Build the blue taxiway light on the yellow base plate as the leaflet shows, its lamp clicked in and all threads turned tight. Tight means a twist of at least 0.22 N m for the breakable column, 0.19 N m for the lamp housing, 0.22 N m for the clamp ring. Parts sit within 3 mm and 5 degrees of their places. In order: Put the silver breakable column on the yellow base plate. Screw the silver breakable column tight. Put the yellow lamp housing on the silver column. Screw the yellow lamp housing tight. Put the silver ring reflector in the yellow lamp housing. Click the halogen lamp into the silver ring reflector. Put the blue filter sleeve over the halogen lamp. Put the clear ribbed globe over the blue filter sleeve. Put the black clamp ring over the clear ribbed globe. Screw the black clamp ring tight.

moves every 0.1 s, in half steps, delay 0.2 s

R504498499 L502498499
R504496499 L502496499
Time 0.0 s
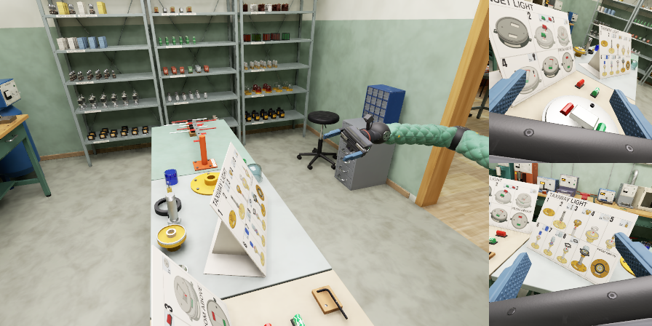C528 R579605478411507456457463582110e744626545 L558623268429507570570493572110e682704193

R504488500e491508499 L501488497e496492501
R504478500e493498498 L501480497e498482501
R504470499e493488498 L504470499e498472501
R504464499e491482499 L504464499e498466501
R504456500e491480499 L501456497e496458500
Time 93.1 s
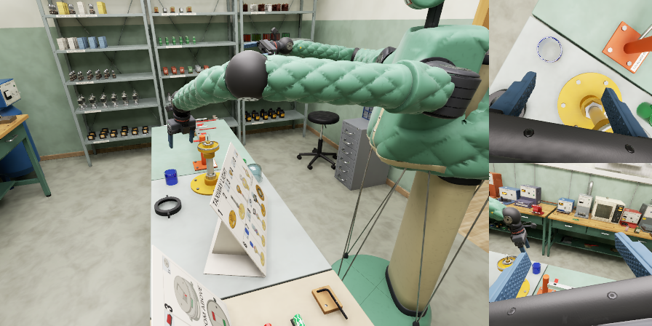C528 R503536626410507456457463582110e671554692 L424625531480595525580501560086e505530418

L445586503519496516500
L458582502519496514500
L470574501516498513500
L485556500513498510500
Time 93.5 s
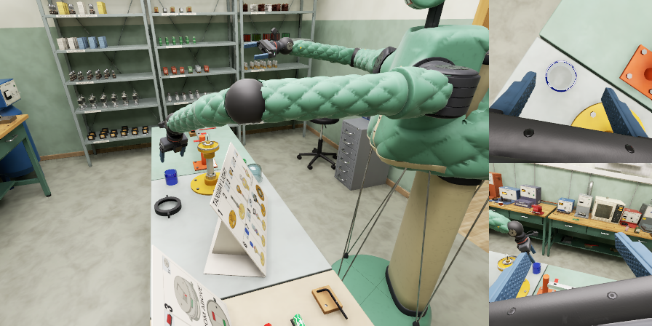C528 R503537626410507456457463582110e671554692 L411643532470588537578501562086e504546420

L496538500509498507500
L499518498
hold
hold
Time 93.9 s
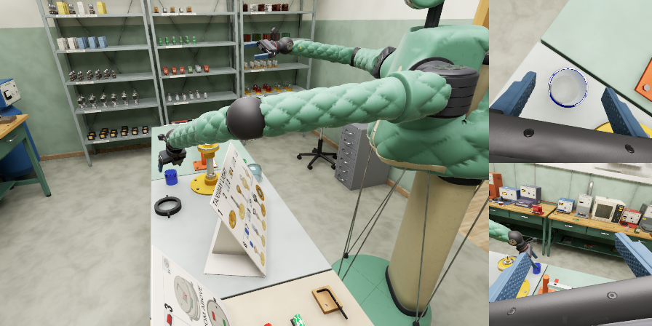C528 R503536626410507456457463582110e671553692 L408654533465583544578500563086e504557420

hold
hold
L501516502
L500534504e500540537
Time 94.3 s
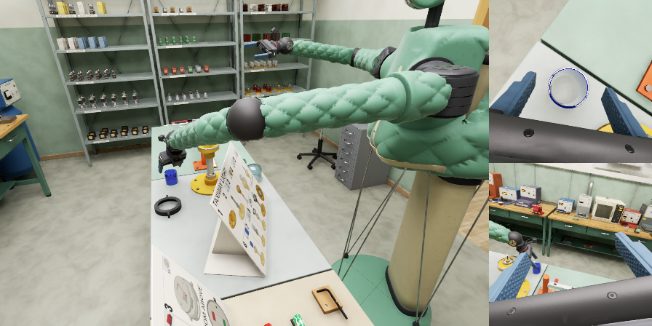C528 R503536626410507456457463582110e671554692 L408654533464583544578500563086e504558420

L499544507e501548540
L496538506e501546540
L499532503
L498518501
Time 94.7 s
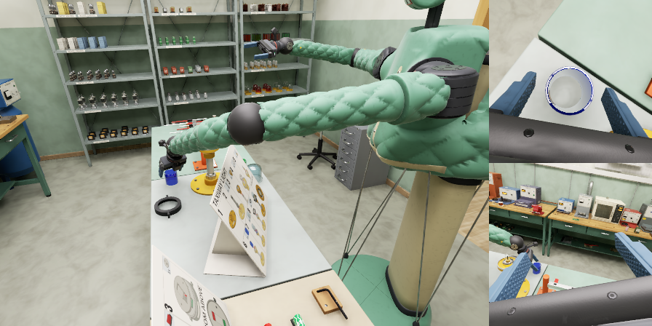C528 R503537626410507456457463582110e670554692 L407662534465583544578500563086e504562423

hold
L504500498
L503496497501500502469
hold
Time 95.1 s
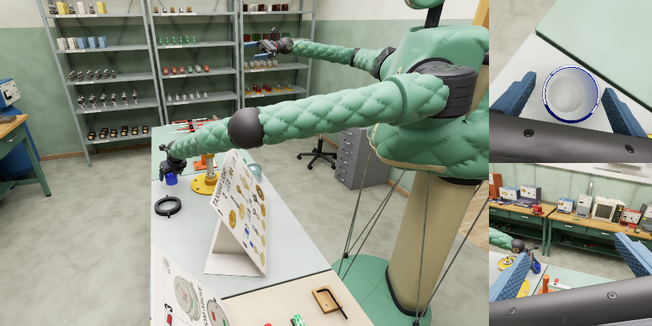C528 R503536626410507456457463582110e671554692 L406666535465583544578500563086e505566426

L502498499500500500500
hold
hold
hold
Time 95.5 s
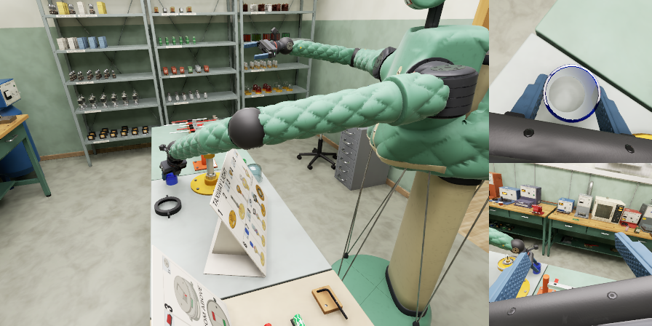C528 R503536626410507456457463582110e671554692 L406666535464582544578500563059e505566426

L506464498500500500495
L506430498
L509402496
L517396495
L524394497
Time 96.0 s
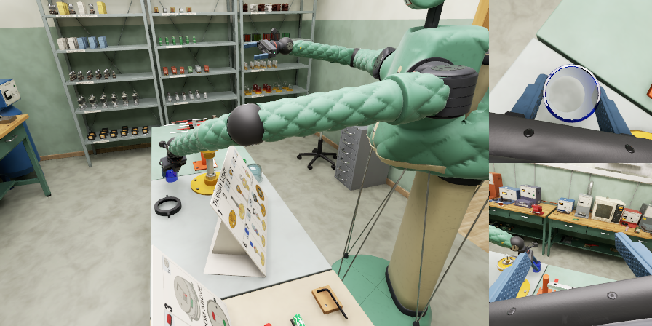C528 R503537626410507456457463582110e670554692 L406660535464582544578500563059e504561424

L533398495e500442483
L539404495e503442481
L543404495e505444481
L549408493e508446477
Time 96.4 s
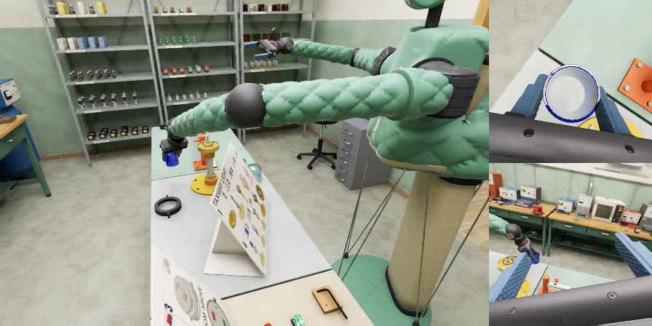C528 R503536626410507456457463582110e671553692 L412636534464582544578500563059e505542414

L555412493e510450477
L562412492e510452477
L566418493e513452478
L571418493
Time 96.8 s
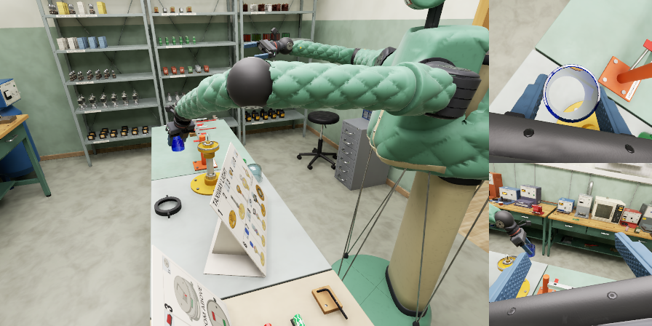C528 R503536626410507456457463582110e670554692 L423617533464582544578501563059e508527406

L575426493
L581430491
L582442490e516464476
L578468490e513472484
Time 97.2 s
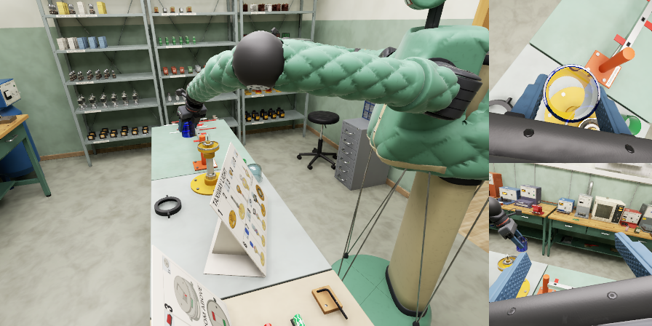C528 R503536626410507456457463582110e670554692 L436603532464582544578501563059e511518400

L571492493e506488493
L547516494e498506501
L517524495
L506518498
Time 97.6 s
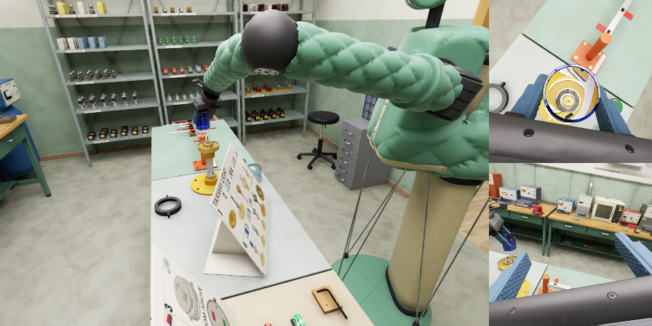C528 R504536626410507456457463582110e670555692 L453595531464582544578501563059e516510393

hold
L503496497
hold
L503500497
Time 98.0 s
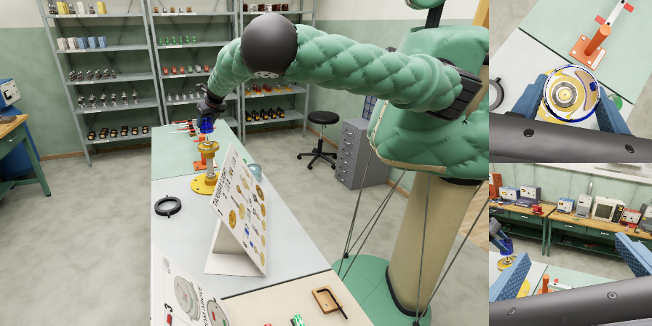C528 R503537626410507456457463582110e670555692 L455600530464583544578500563059e515511393

L503522497
L501546497
L501560497e483536522
L501556497
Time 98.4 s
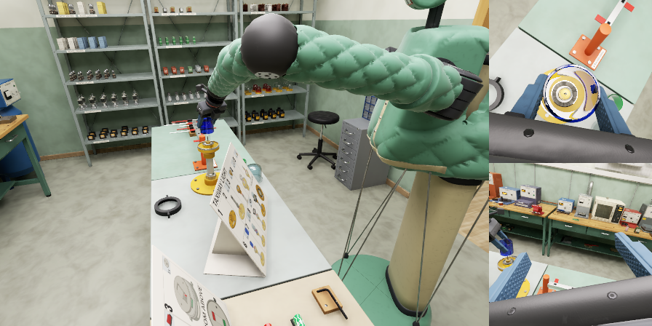C528 R504536626410507456457463582110e670555692 L455603530464583544578500563059e514514394

L504540498
L506526498
L505516496
L503516497
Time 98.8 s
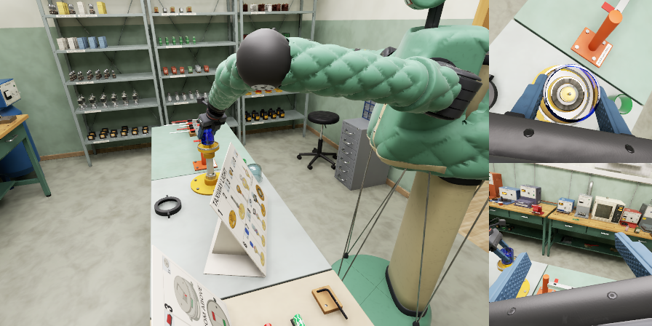C528 R503537626410507456457463582110e670555692 L455614530464583544578500563059e513519395

L502508499
hold
hold
hold
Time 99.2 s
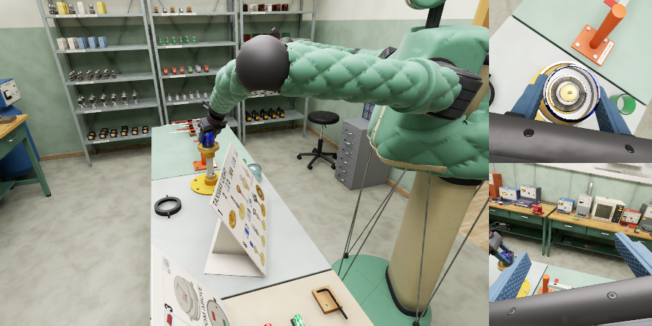C528 R503536626410507456457463582110e670555692 L455617530464582544578500563059e512521395

L503498497500500500523
hold
hold
hold
L501496497
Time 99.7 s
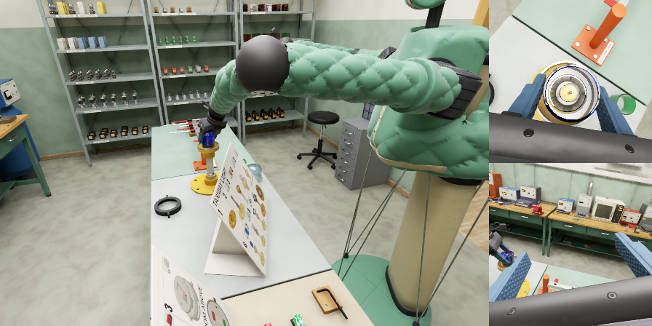C528 R503536626410507456457463582110e670554692 L455617530464582544578500563074e512521395

hold
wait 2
L504466498e499488509
L505436496500498500521e506466504
L519422488499488503500e511456500
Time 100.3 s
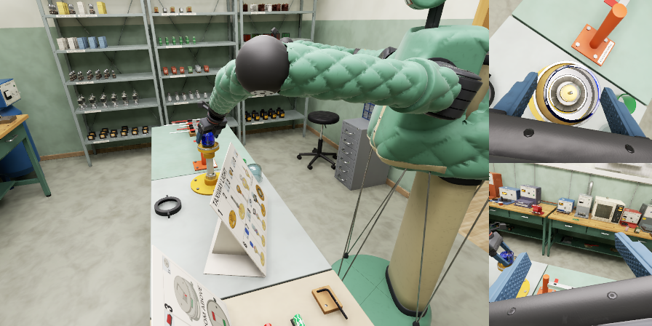C528 R503536626410507456457463582110e670555692 L455617530464583544578500563082e512521395

L537438480497478503500e511460500
L560472478496470506500
L573516477496466506500
L575542483499466507500
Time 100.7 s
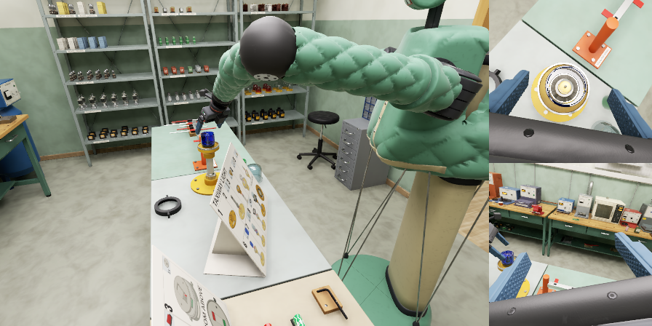C528 R503536626410507456457463582110e670554692 L459604528460582540572502569103e515511393

L573550490499466509500e478538535
L570554497500466511500e473542550
L570558502503466512500e470550560
L569558506503466514500e469558567
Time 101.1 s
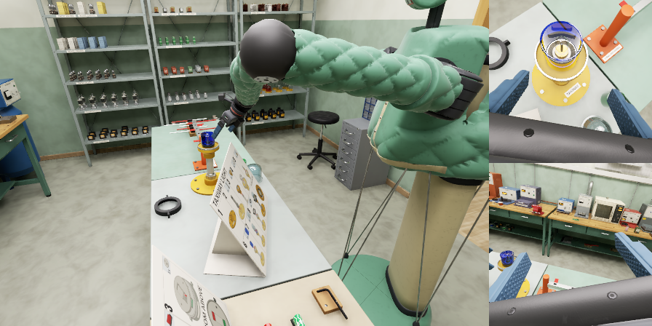C528 R503536626410507457457463582110e670555692 L474610525447580527552507585103e514515395

L567558510503468514500e469562577
L562558516504468516500e470572586
L560560519505468517500e473576597
L559562523507470517500e478584600
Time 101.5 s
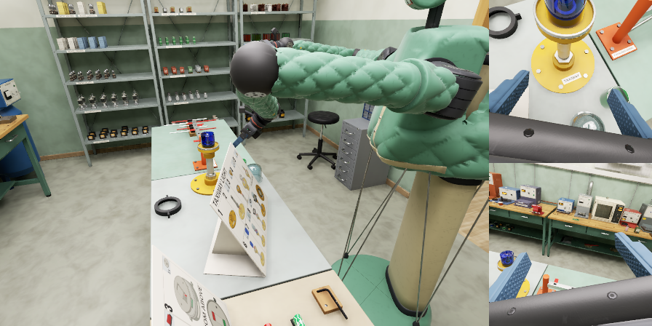C528 R504536626410507457457463582110e670555692 L489624527434574513529508595103e508526408

Re487528499 L554558528508472519500e484586599
L548558528508474519500e492588596
L541554527508476519500e497586590
L529542518506482515500e501566566
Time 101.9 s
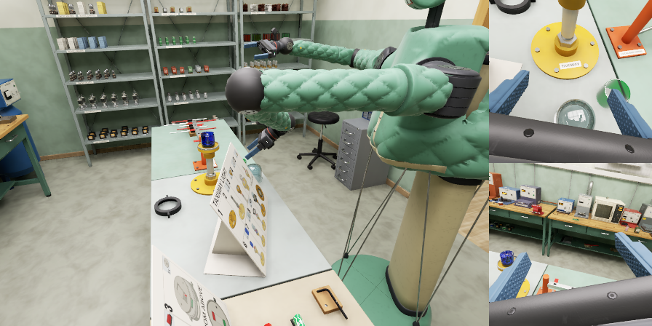C528 R503537626410507457457463582110e670554692 L501637532424565500505506600103e503543427

Re484542498 L517532510505488511500e503548544
L508516503e502524527
L504504498
hold
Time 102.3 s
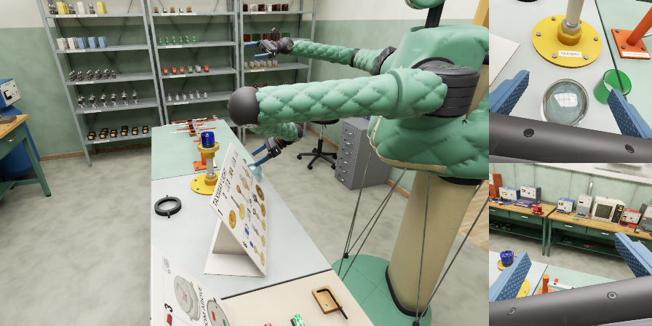C528 R504536626410507456457463582110e670554692 L507647537418556492491501600103e503557441

hold
hold
hold
L500498500
hold
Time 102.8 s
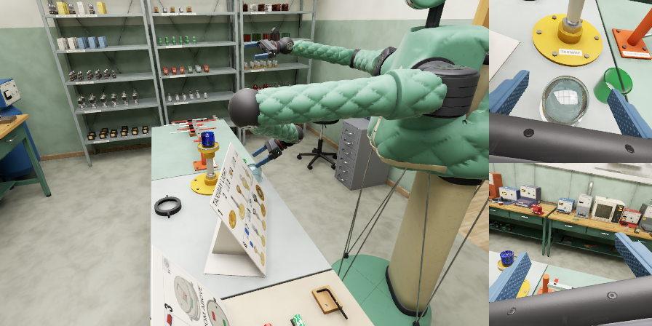C528 R504536626410507456457463582110e670555692 L507648537417555492490500600103e503557442

hold
hold
L495522498
L488546498
L488554498
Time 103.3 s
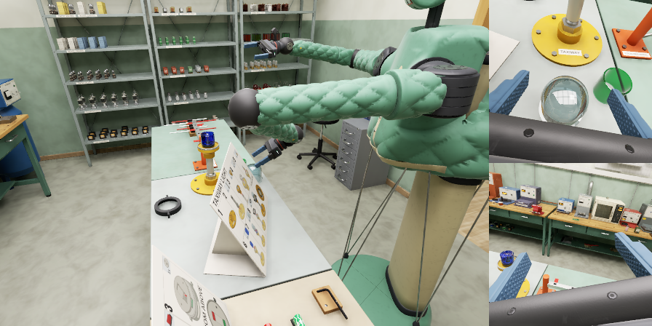C528 R504536626410507456457463582110e670555692 L507648537417555492491500600103e503558442

L488552498e505536513
L492544497e503524514
L494532496e504522509
L498516496e503516507
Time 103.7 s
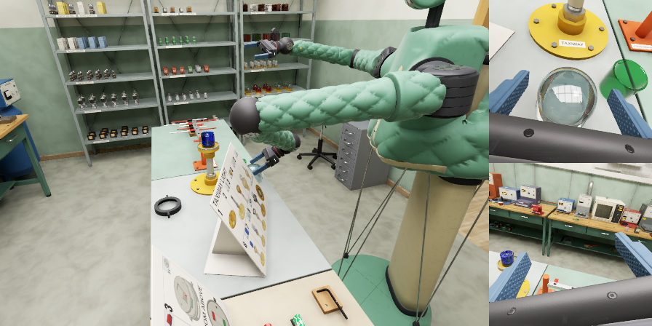C528 R503537626410507456457463582110e670555692 L504659537417555492490501600103e504564443

hold
hold
L501496497500500500469
hold
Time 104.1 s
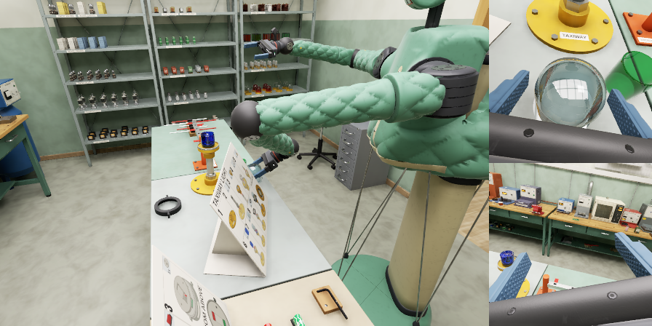C528 R504536626410507456457463582110e670555692 L503664537417555492490500600103e504566444

L501498497
hold
hold
hold
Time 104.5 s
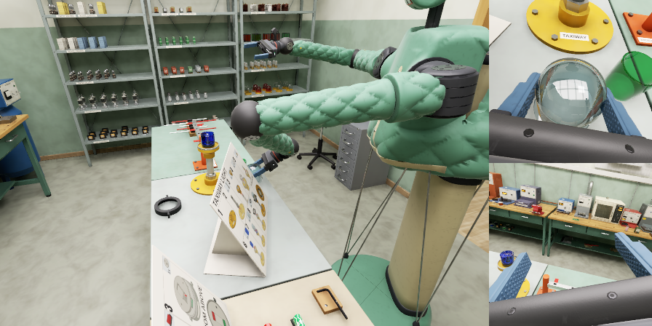C528 R504536626410507456457463582110e670555692 L503664537417555492490501600076e504566444

L500464500502504499495
L500426500502508499500
L497402499500512500500e492424480
L496396500498516501500e494414479
L490390502501516502500e496416469
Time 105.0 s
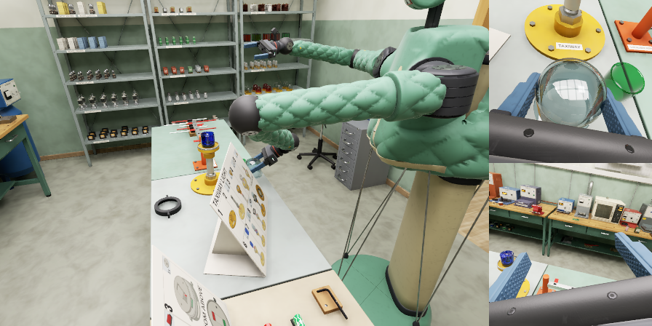C528 R503537626410507456457463582110e670555692 L503654537417556495495500600076e504561441

L487392499501516502500e500416463
L481396495500516500500e504418457
L475396497500518500500e508420451
L465400495500518500500e512426445
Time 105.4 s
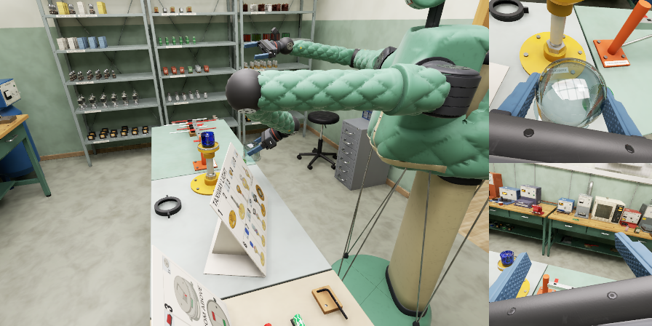C528 R504537626410507456457463582110e670555692 L501632537417555506507500600076e503542434

L458404491500516500500e515430442
L449410491500516500500e518436443
L439418488501516502500e520444442
L427428484503516501500e521456435
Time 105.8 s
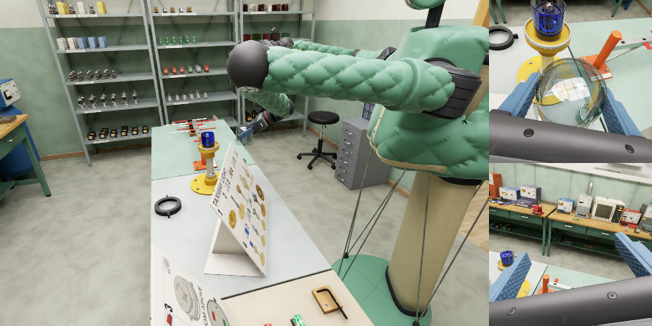C528 R504536626410507456457463582110e670555692 L492611537419556516520501598076e506525421

L418438484502518499500e522468442
L411452482500518500500e518480449
L408464481501516502500e514490460
L410480480501516502500e510502466
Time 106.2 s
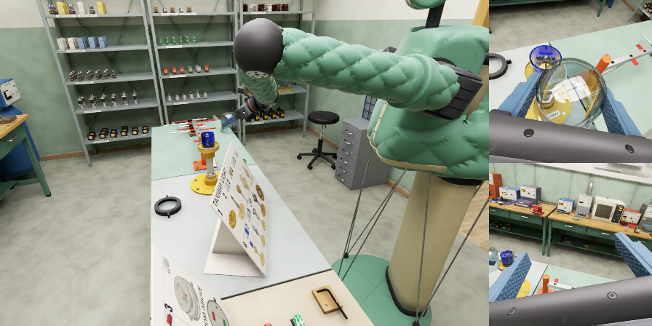C528 R504536626410507456457463582110e670555692 L475597534422556526532500595076e511514406

L417494482500516500500e505512474
L440508485500512500500e499516487
L463516489500508500500e494518502
L487512495e493516509
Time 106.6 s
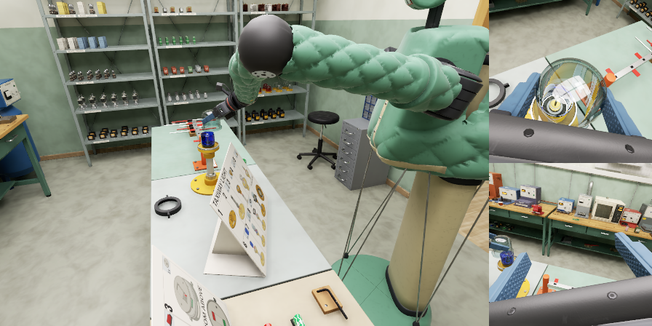C528 R503536626410507457457463582110e670555692 L456594531425556535543500590076e514512397

Le494512507
hold
hold
L501498497
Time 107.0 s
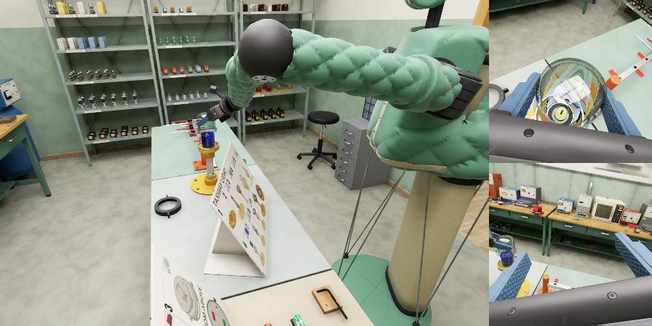C528 R503536626410507456457463582110e670555692 L453597530426556537545500589076e514514395

hold
L501498497
hold
hold
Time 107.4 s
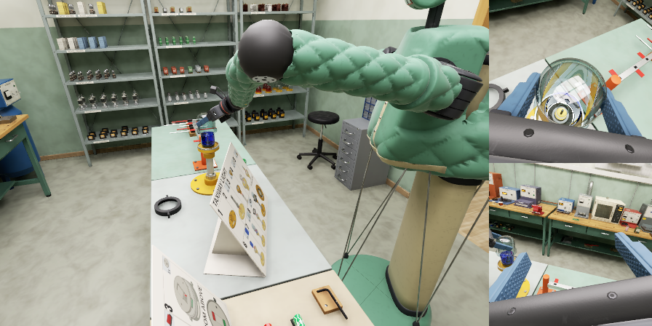C528 R503536626410507456457463582110e670555692 L453597530426556537545501589076e514514395

L503496497
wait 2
L503516497e492514516
L503534497e488528518
L501540497e486538514
L501542497e486538514
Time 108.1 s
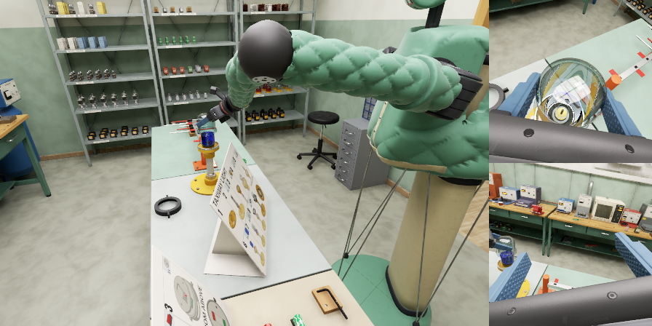C528 R504536626410507456457463582110e670555692 L453600530426556537545501589076e513516396

L503542497e487538516
L503538497e488536518
L503528497e491528515
L503516497e493520514
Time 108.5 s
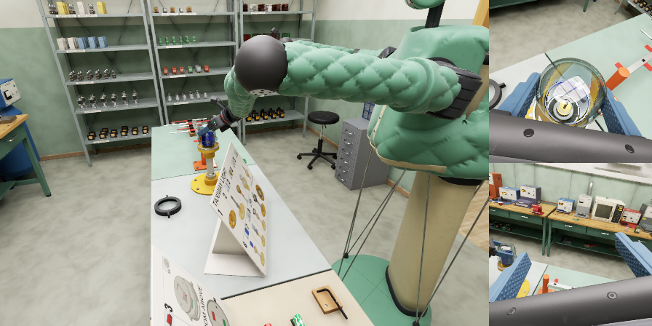C528 R503536626410507456457463582110e670555692 L453608530426556537545501589076e511522397

L503512497e494516511
L503508497e494514511
L501504497e495512509
Le496508510
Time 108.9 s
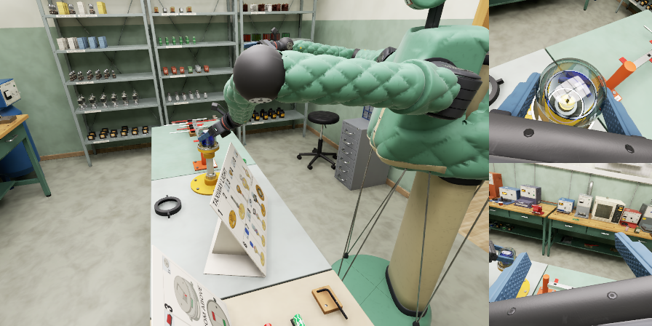C528 R503536626410507456457463582110e670555692 L453614530426556537545500589076e511526397

hold
hold
L501500497502500499523
hold
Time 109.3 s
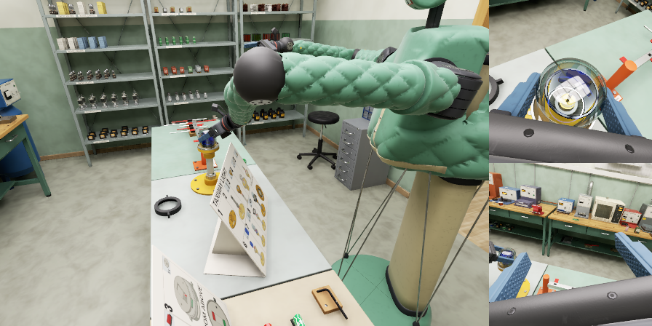C528 R504536626410507456457463582110e670555692 L453614530426556537545501589076e510526397

hold
L502498499500500500500
hold
hold
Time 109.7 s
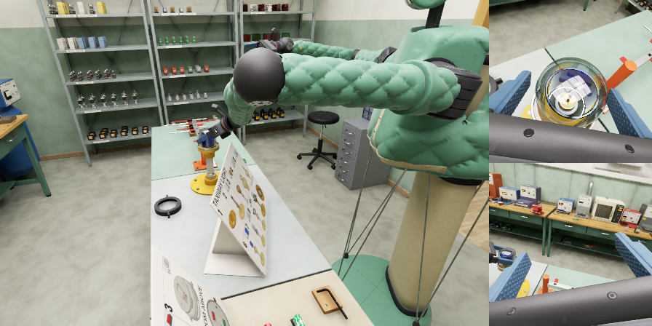C528 R503537626410507457457463582110e670555692 L453615530426556537545500589099e510527397

hold
hold
hold
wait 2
L503496497
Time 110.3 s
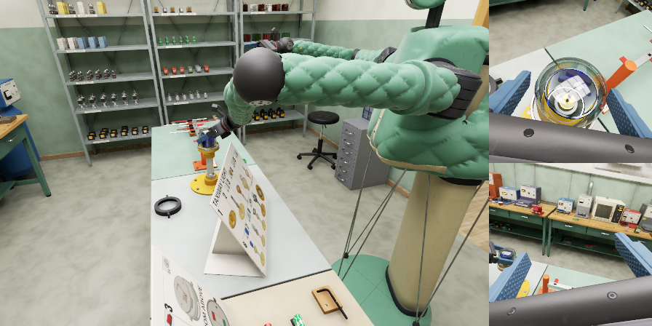C528 R503536626410507456457463582110e670555692 L453614530426556537545500589099e510527397

hold
L503496497
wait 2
L501464497e501478508
L503428497e508450503
L504402494494504496500e516418507
L505402485485506491500e523400508
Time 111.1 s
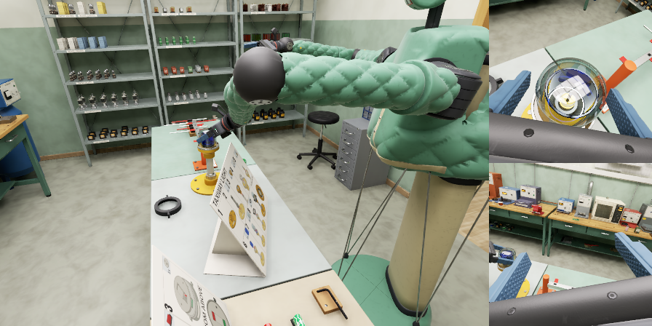C528 R503537626410507456457463582110e670555692 L453609530426555537545500589099e512521396

L504416457480510487500e534398493
L503448428475512486500
L494494405474514485500e529472454
L487536399474516483460e513526443
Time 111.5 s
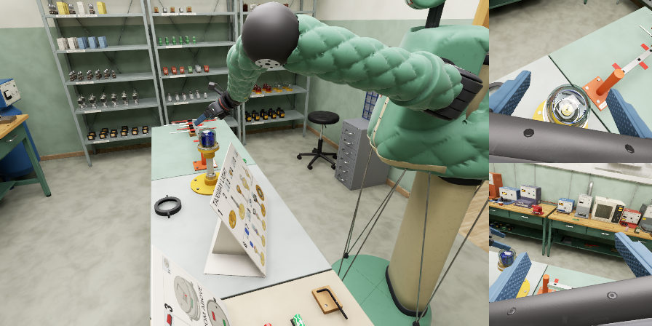C528 R504536626410507456457463582110e670555692 L454593526431563535549506587099e517504394

L481564406475516480460e500562448
L479572416477516481460e495558467
L477578423478518483460e493560477
L475580428475518482475e490554487
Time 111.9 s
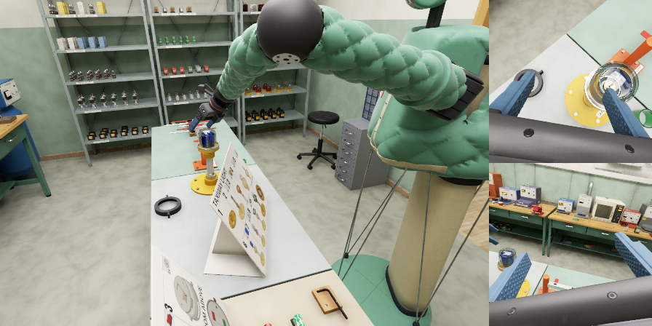C528 R504536626410507457457463582110e670556692 L451598506443577529560515579078e522505381

L471582430477518481500e486544503
L468582433480520482500e483542511
L465584436480520482500e480570508
L463584440481520480500e477576513
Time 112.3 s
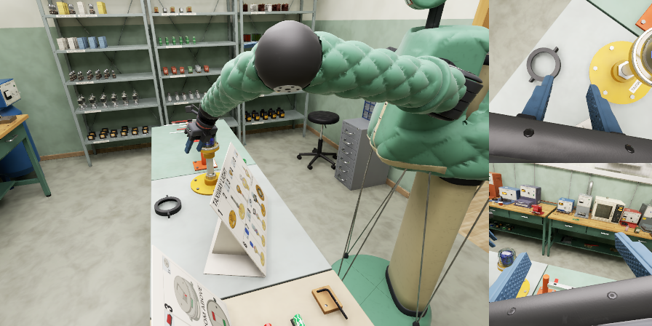C528 R503536626410507457457463582110e670555692 L444618489459589520574518565034e521517376

L459588441483520479500
L457584446483520479500
L456584451483522479500
L456582455484522481500
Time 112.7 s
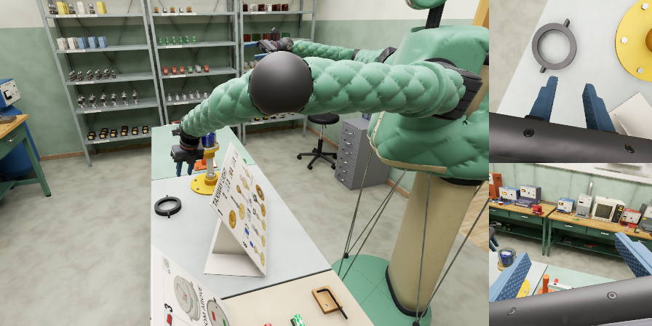C528 R503536626410507457457463582110e670555692 L436635478474596514584515553034e519528377

L456582460485520480500
L458574465488518481500
L469558476492516486500
L482542483494510491500
